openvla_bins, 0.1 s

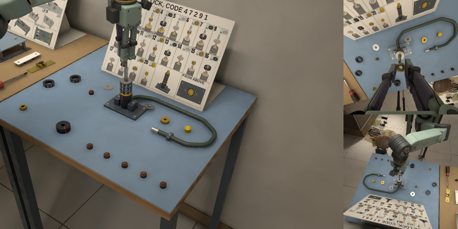R -134 -177 988, -8 79 61, 65 50 -57, 20. Base. Camera 679, 8 -79 -61

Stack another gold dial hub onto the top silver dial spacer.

128 128 128 128 126 129 30 128 128 128
